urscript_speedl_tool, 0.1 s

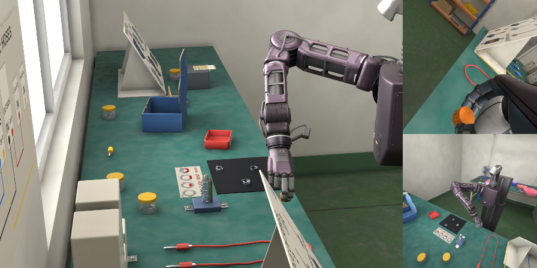R 198 758 1492, 0 100 0, 3 0 -100, 19, tips 13 23 104, 20 55 105, 5 53 105, -8 35 48, -18 33 44. Base. Camera 819, -1 37 93, 100 2 0

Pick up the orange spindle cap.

speedl(in_tool([-0.187, -0.061, -0.136, 0.00, 0.00, 0.00]), a=5)
rq_move(244)
set_thumb([0.000, 0.000, 0.000])
set_index([0.000, 0.000, 0.000])
set_middle([0.000, 0.000, 0.000])
set_ring([0.000, 0.000, 0.000])
set_little([0.000, 0.000, 0.000])
set_base([0.000, 0.000, 0.00])
